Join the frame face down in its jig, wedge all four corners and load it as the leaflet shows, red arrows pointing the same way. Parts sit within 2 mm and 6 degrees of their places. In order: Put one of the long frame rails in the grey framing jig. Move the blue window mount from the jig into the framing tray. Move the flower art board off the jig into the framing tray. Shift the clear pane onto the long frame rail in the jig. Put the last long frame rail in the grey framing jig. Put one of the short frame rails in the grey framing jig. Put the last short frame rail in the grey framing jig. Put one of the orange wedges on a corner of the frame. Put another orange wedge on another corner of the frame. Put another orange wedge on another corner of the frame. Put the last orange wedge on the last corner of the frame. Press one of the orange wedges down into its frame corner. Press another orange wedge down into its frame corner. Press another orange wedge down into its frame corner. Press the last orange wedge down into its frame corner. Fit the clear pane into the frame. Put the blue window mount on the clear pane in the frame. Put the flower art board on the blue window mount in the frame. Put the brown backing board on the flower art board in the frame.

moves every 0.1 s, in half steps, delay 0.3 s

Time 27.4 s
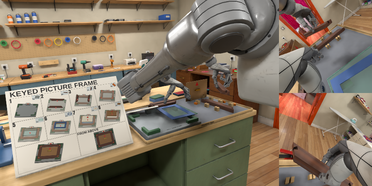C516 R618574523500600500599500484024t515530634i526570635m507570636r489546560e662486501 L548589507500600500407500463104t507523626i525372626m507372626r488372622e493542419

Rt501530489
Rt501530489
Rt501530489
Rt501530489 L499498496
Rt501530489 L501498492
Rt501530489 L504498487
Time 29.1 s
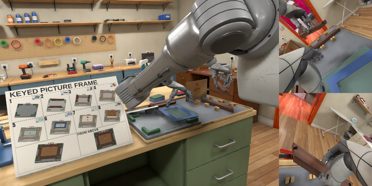C516 R618574523500600500599500484024t515530634i526570635m507570636r489546560e662486501 L551591499500600500407500463104t507523626i525372626m507372626r488372622e490547413

Rt502530489 L509498477
Rt502530489 L507498477
Rt502530489 L505498479
Rt502530489 L504500485
Rt502530489
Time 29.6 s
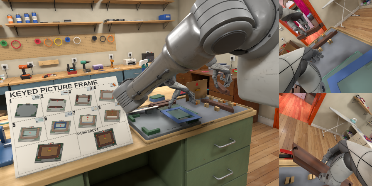C516 R618574523500600500599500484024t515530634i526570635m507570636r489546560e662486501 L553591494500600500407500463104t507523626i525372626m507372626r488372622e488549410

Rt502530489
Rt502530489
Rt502530489 Lt500503499
Rt502530489
Rt502530489
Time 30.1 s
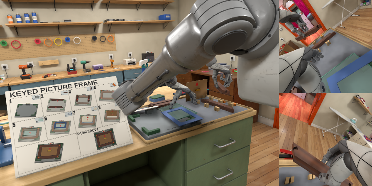C516 R618574523500600500599500484024t515530634i526570635m507570636r489546560e662486501 L554591492500600500407500463104t507523626i525372626m507372626r488372622e488549409

Rt502530489 Lt500501500
Rt502530489 L498492498
Rt502530489 L496484501
Rt502530489 L495472497
Rt502530489 L496464488502500498500
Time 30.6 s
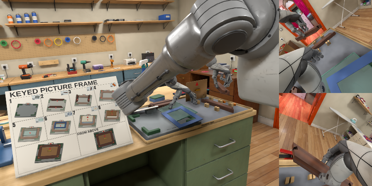C516 R618574523500600500599500484024t515530634i526570635m507570636r489546560e662486501 L554591492500600500407500463104t507525626i525372626m507372626r488372622e488549409

Rt502530489 L489470465503500493500
Rt502530489 L479484438504500487500
Rt502530489 L473496423506502485500
Rt502530489 L472500419506502483500
Rt503530489 L474500419504500483500
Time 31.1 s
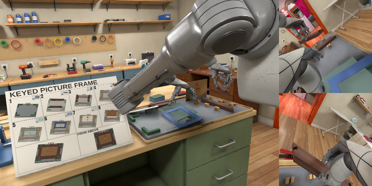C516 R618574523500600500599500484024t515530634i526570635m507570636r489546560e662486501 L552585486504600502407505463104t507525626i525372626m507372626r488372622e482549403

Rt503530489 L475500423504500485500
Rt503530489 L478500432504502487500
Rt503530489 L482502444503502490500
Rt503530489 L489502465501500492500
Rt503530489 L496500484
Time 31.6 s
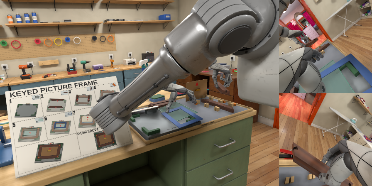C516 R618574523500600500599500484024t515530634i526570635m507570636r489546560e662486501 L546585467518598508408519465104t507525626i525372626m507372626r488372622e473555381

Rt503530489 L499498496
Rt503530489
Rt503530489 L500500498
Rt503530489 L501508496
Rt503530489 L503518495
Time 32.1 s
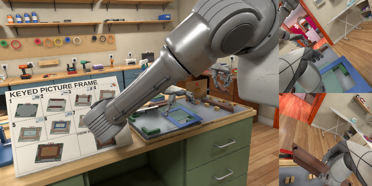C516 R618574523500600500599500484024t515530634i526570635m507570636r489546560e662486501 L544585462521597508409523465104t507525626i525372626m507372626r488372622e471556375

Rt503530489 L505524495
Rt503530489 L506526497
Rt503530489 L508518499
Rt503530489 L512510500
Rt503530489 L514502502
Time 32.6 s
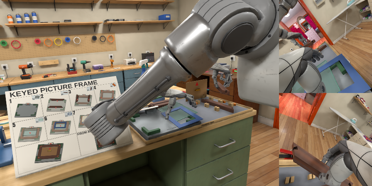C516 R617574523500600500599500484024t515530634i526570635m507570636r489546560e662486501 L545590462521597508409523465104t507525626i525372626m507372626r488372622e473558374

Rt503530489 L514498502500502500500
Rt503530489 L512496502
Rt503530489 L512496502
Rt503530489 L512496502
Rt503530489 L512494502
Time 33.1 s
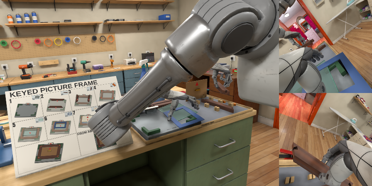C516 R618574523500600500599500484024t515530634i526570635m507570636r489546560e662486501 L549591463521597507409523466104t507525626i525372626m507372626r488372622e474559376

Rt503530489 L514494502
Rt503530489 L514496502
Rt503530489 L508498501
Rt503530489 L502498500
Rt503530489
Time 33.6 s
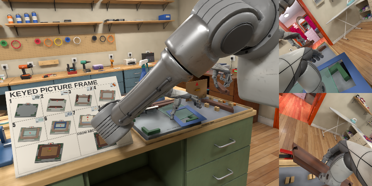C516 R618574523500600500599500484024t515530634i526570635m507570636r489546560e662486501 L552590464521597508409523466104t507526626i525372626m507372626r488372622e476560379

Rt503530489
Rt503530489
Rt503530489 L499494496
Rt504530489 L499490496
Rt504530489 L497486496
Rt504530489 L497486496
Rt504530489 L497484496
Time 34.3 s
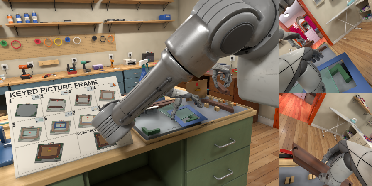C516 R618574523500600500599500484024t515530634i526570635m507570636r489546560e662486501 L552590464521597508409523466104t507525626i525372626m507372626r488372622e476560379

Rt504530489m498483492 L497482496
Rt504530489 L497478492500500502500
Rt504530489 L498474486499502506500
Rt504530489m500484493 L506482471496506515500
Rt504530489 L516498457491512523500
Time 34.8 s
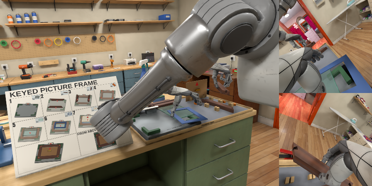C516 R618574523500600500599500484024t515530634i526570635m506570635r489546560e662486501 L552586464521597508409522466104t507525626i525372626m507372626r488372622e475558379

Rt504530489 L518506453492512527500
Rt504530489 L516506459493512523500
Rt504530489 L512502472496508515500
Rt504530489
Rt504530489
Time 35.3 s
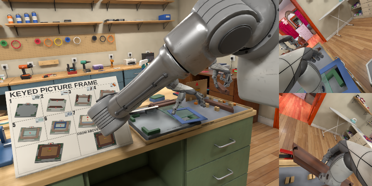C516 R618574523500600500599500484024t515530634i526570635m507570635r489546560e662486501 L554584455504600502404505472104t507525626i525372626m507372626r488372622e473554384

Rt504530489
Rt504530489
Rt504530489 L499508496498500500500
Rt504530489 L499520494
Rt504530489 L499528494
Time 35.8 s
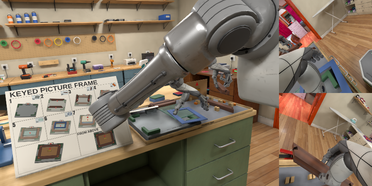C516 R617574523500600500599500484024t515530634i526570635m507570635r489546560e662486501 L554585453500600500403500474104t507525626i525372626m507372626r488372622e473553385

Rt504530489 L499530496
Rt504530489 L499528496
Rt504530489 L499526496e509514493
Rt504530489 L500516498e507512495
Rt504530489
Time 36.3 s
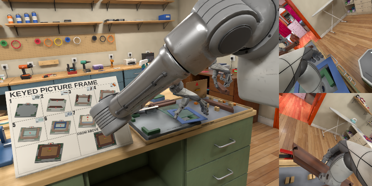C516 R618574523500600500599500484024t515530634i526570635m507570635r489546560e662486501 L554592453500600499403500474104t507525626i525372626m507372626r488372622e475556383

Rt504530489
Rt504530489 Li500502501m500501501r500501501
Rt504530489 Lt501496501i500506504m500504503r500505503
Rt504530489 Lt501495501m500505504r500505504
Rt504530489 Li500505503m500505503r500505503
Rt504530489 Lt501496502i500505504m500505504r500505503
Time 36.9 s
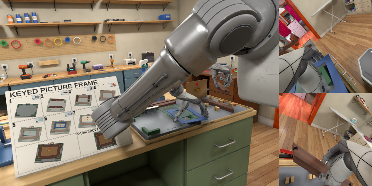C516 R618574523500600500599500484024t515530634i526570635m507570635r489546560e662486501 L554594453500600499403500474104t507525626i525375627m507373627r488373623e475558382

Rt504530489 Lt500501500i500501500m500505503r500505503
Rt504530489 Lm500505503r500504503
Rt504530489 Lm500506503r500499499
Rt504530489 Lm500505503
Rt504530489 Lt500495502i500502501m500501500r500502501
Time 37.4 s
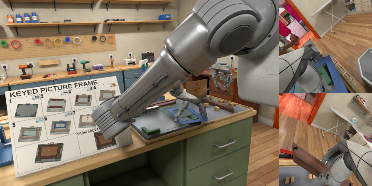C516 R618574523500600500599500484024t515530634i526570635m507570635r489546560e662486501 L554594453500600499403500474104t507523627i525379630m507381632r488380628e475558382

Rt504530489 Lt500487504i500506502m500503499r500501500
Rt504530489 Lt499481506i500510504m500506500r500502501
Rt504530489 Lt499483505m500508501r500504501
Rt504530489 Lt499481504i499513504m500511502r500503501
Rt504530489 Lt499480505i499512504m500510502
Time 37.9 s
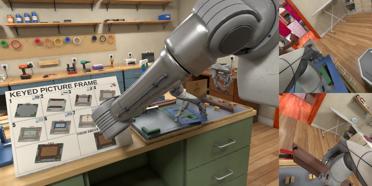C516 R618574523500600500599500484024t515530634i526570635m507570635r489546560e662486501 L554594453500600499403500474104t508520628i525380630m507382633r488379627e475558382

Rt504530489 Lt499481505r500503501
Rt504530489 Lt499481505
R500496498500502500500t504530489 Lt499481505
R501492496500514500500t504530489 L500486498t499481505
R503484493500528500500t504530489 L500470498t499481504
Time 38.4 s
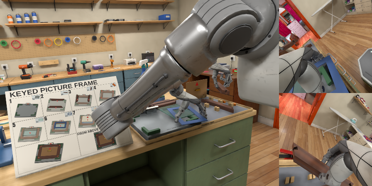C516 R618574523500600500599500484024t515530634i526570635m507570635r489546560e662486501 L554594453500600499403500474104t508520628i525381631m507383633r488380627e475558382

R503480493500536500500t504530489 L509464507500490500500t499481504
R503478493500538500500t504530489 L519470520500476498500t499481504
R503480492500538500500t504530489 L526480529500468498500t499482504
R505480493500538500500t504530489 L529488530500464498500t498482504
R505480493500536500500t504530489 L529494530500462498500t498482504
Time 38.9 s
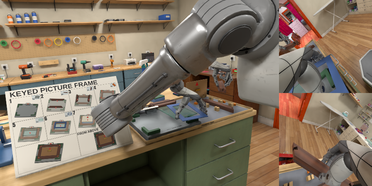C516 R618571522500600500592500461024t515530634i526570635m507570635r489546560e664487501 L556588455500600499406500467104t508519628i525380630m507382633r488380627e476557385

R503480493500536500500t504530489 L529494530499462496500t498482504
R501480492500538500500t504530489 L531494530499464496500t498482504r501504501
R503478492500538500500t504530489 L529494530502464498500t498482504
R503478493500538500500t504530489e512494496 L529494530502464498500t498482504
R503480493500538500500t504530489 L528494528500464498500t498482504r500504501
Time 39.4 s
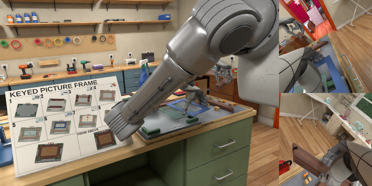C516 R619566521500600500574500433024t515530634i526570635m507570635r489546560e667487500 L564586463504600498422502437104t508519628i525380630m507382633r489380627e486564389

R503478493500536500500t504530489 L528494528500462498500t498482504
R503478492500536500500t504530489 L529494530500462498500t498482504
R503478492500538500500t504530489 L531494530502464498500t498482504
R503480493500538500500t504530489 L531494530502464498500t498483504
R503480493500538502500t504530489 L528494528500464498500t498483504e552510523
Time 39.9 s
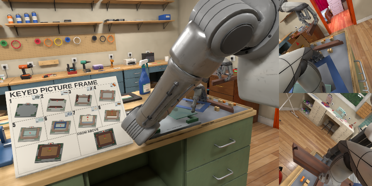C516 R620561520500600500547500412024t515530634i526570635m507570635r489546560e672486499 L571585472507600499447502415104t508519628i525380630m507382633r489380627e499571393

R503480492500538502500t504530489 L528494528500464498500t498483504e537496533
R503480492500538500500t504530489 L529494530500464498500t498483504e526486539
R501478492500536500500t504530489 L529494530500464498500t498483504e526482543
R501478494500536500500t504530489 L529492530502464498500t498483504e538488537
R503480493500536500500t504530489 L528492528502462498500t498483504e553496531
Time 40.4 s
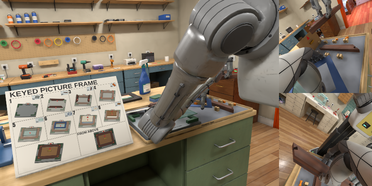C516 R621557519500600500514500401024t515530634i526570635m507570635r489546560e679485497 L579584481509600500478502402104t508519628i525380630m507383633r489380627e511572400

R505480491500538500500t504530489 L528492528500462498500t498483504
R503478492500538502500t504530489 L528492528500464498500t498483504
R503478492500538502500t504530489 L531492530499464496500t497483504e553486531
R503480493500536500500t504530489 L529494530499464496500t497483504e542474540
R501486494500524500500t504530489 L526496529500464498500t497483504i499511504r499504502e534468544
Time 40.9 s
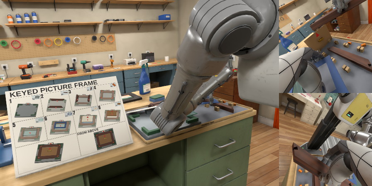C516 R622552518500600500480500402024t515530634i526570635m507570635r489546560e687483493 L587582490511599503512502401104t508519628i525380630m507383633r489380627e525570408

R499492496500510500500t504530489 L526500529500464498500t497483504e534466544
Rt504530489 L521516521502474498500t497483504r500505502e519470532
Rt504530489 L510534511502486500500t497483503r500506502e499480518
Rt504530489 L502530502t497483503e491490509
Rt505530489 Lt497483503
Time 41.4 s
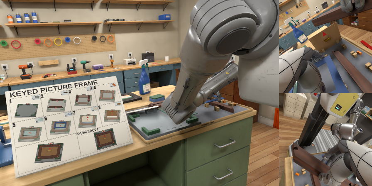C516 R622549517500600500463500407024t515530634i526570635m507570635r489546560e691481490 L594583498512599506542500409104t508520628i525380631m507383633r488380627e533563418

Rt505530489 Lt497484503
Rt505530489 Lt497484503
Rt505530489 L499500496t497484503
Rt505530489 L497508496503500493500t497484503e486498498
Rt505530489 L493516495506498487500t496484503e467500495
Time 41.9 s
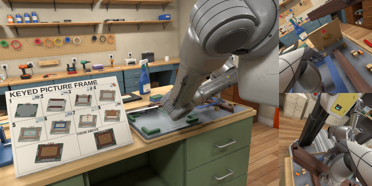C516 R622549517500600500463500407024t515530634i526570635m507570635r489546560e692481490 L594587498512599506543501410104t508519628i525379631m507382633r488380627e532562419

Rt505530489 L491520493506498485500t496484503e464506489
Rt505530489 L489522492504500487500t496484503e473512482
Rt505530489 L489520492503500492500t496484503r501507502e481512482
Rt505530489 L487518492t496484503
R499498496t505530489 L489516492t496484503
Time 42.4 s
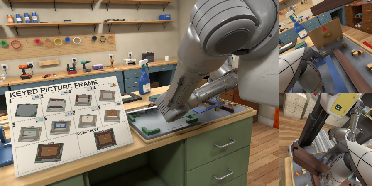C516 R622549517500600500463500407024t515530634i526570635m507570635r489546560e692481490 L593592498521597510544500410104t508519628i525379631m507382633r488380627e526564416

Rt505530489 L491516493t496485503r500507502
Rt505530489 L495514497t496485503
Rt505530489 L497510496t496487503i500510503m500509501r500506502
Rt505530489 L497506496t498495502i500504502m500504501r500502501
Rt505530489 Lt500500499i500499500m500499500r500499500
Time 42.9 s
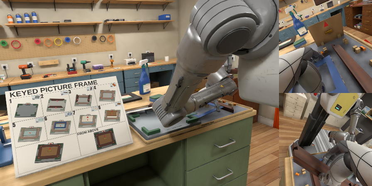C516 R622549517500600500463500407024t515530634i526570635m507570635r489546560e692481490 L591597497522597511544500410104t508519628i525380631m507382633r489380627e523566413

Rt505530489 Lr500499499
Lt500500499i500499499m500499499r500499499
L500498498m500499499r500499499
Lt500502500i500498498m500498498r500498498
Lt499506498i499495495m500493494r500494496
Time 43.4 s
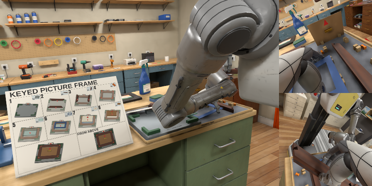C516 R622549517500600500463500407024t515530634i526570635m507570635r489546560e692481490 L591598497522597511544500410104t508521627i525377630m507380633r489378627e523567413

Lt499506498m500492493
Lt500504499i500497498m500495496r500497498
Lt500501500i501500500m500499499
hold
Li500501501
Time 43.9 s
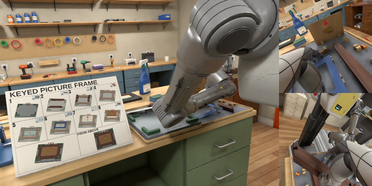C516 R622549517500600500463500407024t515530634i526570635m507570635r489546560e692481490 L591598497522597511544500410104t507526626i525373625m507373626r488373623e523566413

Lt500499500
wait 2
L497480496502502500500
L495460493502506502500
L488458484501518504500
L480472475501530504500e445482500
L473486469503536506500e432482491
L471490466503538506500
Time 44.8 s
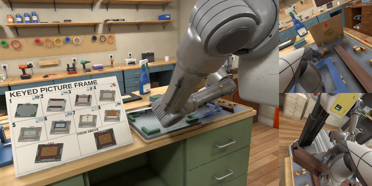C516 R622549517500600500463500407024t515530634i526570635m507570635r489546560e692481490 L590593496522597511541501409104t507524626i525374626m507373626r488373623e520565413

L471492466501538506500
L473492467501538506500
L475492469501538506500
L473492467501538506500
L473492467501538506500e438462491
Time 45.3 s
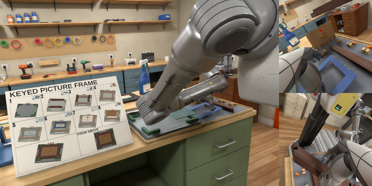C516 R622549517500600500463500407024t515530634i526570635m507570635r489546560e692481490 L584590488519598506510504401104t507524626i525374626m507373626r488373623e503560410

L473490467503538506500e438458491
L473490467503538506500
L473492467501538506500
L473490467501538504500
L473492467501538504500
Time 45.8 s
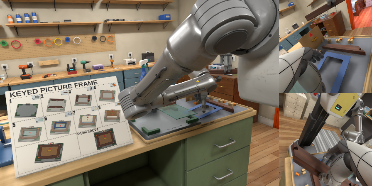C516 R622549517500600500463500407024t515530634i526570635m507570635r489546560e692481490 L577588480514599502475506403104t507524626i525374626m507373626r488373623e487552406

L473492467501536506500
L473492467501536506500
L475490467501538506500
L473492467501538506500
L473492465501538506500
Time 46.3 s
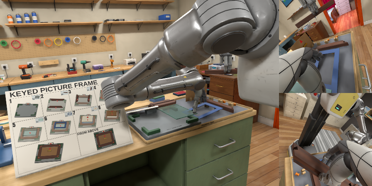C516 R622549517500600500463500407024t515530634i526570635m507570635r489546560e692481490 L570586472509600500444505417104t507524626i525374626m507373626r489373623e475540403

L473492467501538506500
L475494467501538506500
L475496467501536506500
L480514475501528504500e488460504
L488536484500516502500e498490502
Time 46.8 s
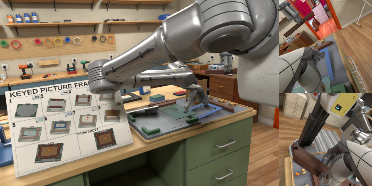C516 R622549517500600500463500407024t515530634i526570635m507570635r489546560e692481490 L563584464503600500419502442104t507524626i525374626m507373626r489373623e466524402

L493534493
L497514496
hold
hold
L501506496
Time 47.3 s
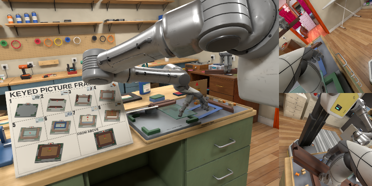C516 R622549517500600500463500407024t515530634i526570635m507570635r489546560e692481490 L559590460500600500410500457104t507524626i525374626m507373626r488373623e465521402

L501516494
L499520494500502502500
L497518496
L496510501
L492504503
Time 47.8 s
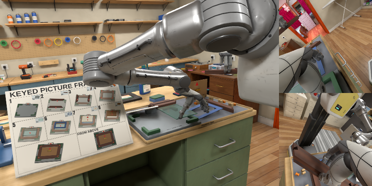C516 R622549517500600500463500407024t515530634i526570635m507570635r489546560e692481490 L560593459500600500410500457104t507524626i525374626m507373626r489373623e465523402

L491500505
L491498505
L489498506
L488498504
L488498504
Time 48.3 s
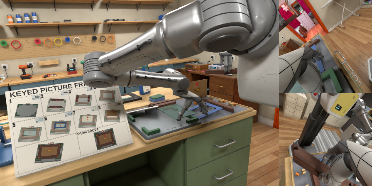C516 R622549517500600500463500407024t515530634i526570635m507570635r489546560e692481490 L558594461500600500410500457104t507524626i525374626m507373626r489373623e465522402

L489498506
L489498506
L490498503
L494498501
hold
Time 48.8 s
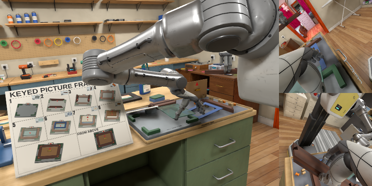C516 R622549517500600500463500407024t515530634i526570635m507570635r489546560e692481490 L555594463500600500410500457104t507524626i525374626m507373626r489373623e465520402

hold
R477506481500494500500 L498482486
R454514464500490500500 L493464477
R437520452500486498500 L465456467
R430520447502484498500 L436456461
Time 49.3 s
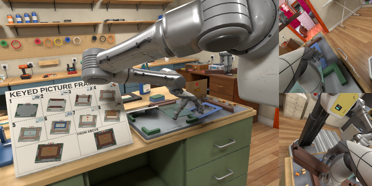C516 R621550516500600500464500407024t515530634i526570635m507570635r489546560e691482491 L554593462499600500410499457104t507524626i525374626m507373626r489373623e464519401

R425524442502480500500 L419458457
R423526438500480500500e437514527 L415458456
R423528438500480500500 L413456456
R421526439500480498500 L415456456
R421526439500480500500 L415456456
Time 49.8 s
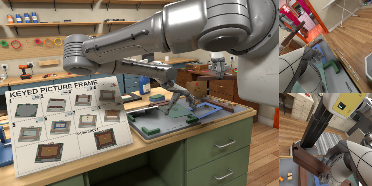C516 R603557503502600500479501402024t515530634i526570635m507570635r489546560e679485497 L539582453500600501410500457104t507524626i525374626m507373626r489373623e454506387

R421528439500480500500 L415456456
R421528439500480500500 L413456456
R421528439500480498500 L413456456
R423528438500480500500 L415456458e498448428
R423528438500480500500 L415456458
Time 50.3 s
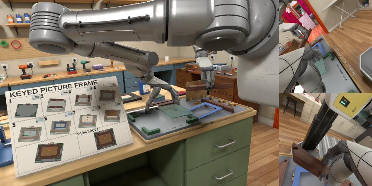C516 R582564487503600501498501400024t515530634i526570635m507570635r489546560e657491502 L517571442500600501410500457104t507524626i525374626m507373626r489373623e447488365

R423526440500480500500 L415454458
R423526440502480500500 L415456458
R423528438502480500500 L417458459
R423528438500480500500 L422458461
R425528440500480500500 L430462465
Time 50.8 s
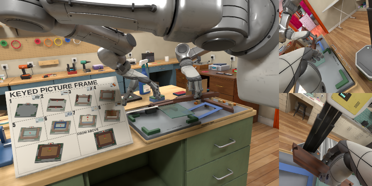C516 R561572472504600502516501401024t515530634i526570635m507570635r489546560e631498502 L494560431500600501410500457104t507524626i525374626m507373626r489373623e448478344

R425528442500480500500 L445470471
R427526444500482500500 L469482484498500500500
R432524445500482500500 L491492493
R439522452500484502500 L500496500
R450518459502486502500
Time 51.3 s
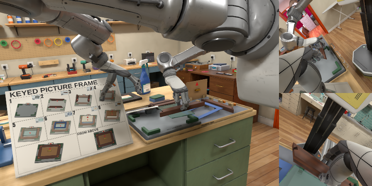C516 R540580456506600502534500406024t515530634i526570635m507570635r489546560e604506493 L478552423500600501410500457104t507524626i525374626m507373626r489373623e450473333

R470510474502492502500
hold
hold
hold
hold
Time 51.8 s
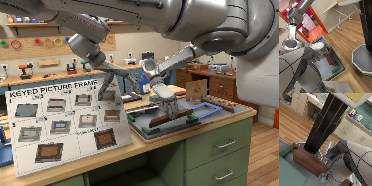C516 R529585448506600503543501410024t515530634i526570635m507570635r489546560e590509484 L477552423500600500410500457104t507524626i525374626m507373626r489373623e450473333

hold
R504498499 L506498499
hold
hold
hold
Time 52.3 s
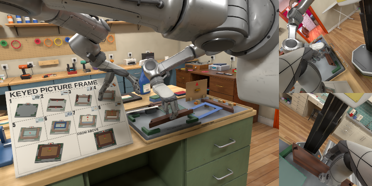C516 R529585448505600503543501410024t515530634i526570635m507570635r489546560e590509485 L478552423500600500410500457104t507524626i525374626m507373626r488373623e450473333

hold
hold
R504502499
R504506499
R502510500
R502510500
